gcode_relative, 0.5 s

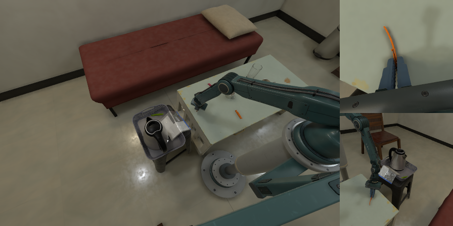R 495 21 15, 24 -34 -91, -82 -58 0, 6. Camera 79 472 947, 43 -21 -88, -43 -90 0

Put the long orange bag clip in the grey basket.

G91 G1 X1.7 Y2.4 Z31.3 A0.1 B0.8 C2.2 S0.3
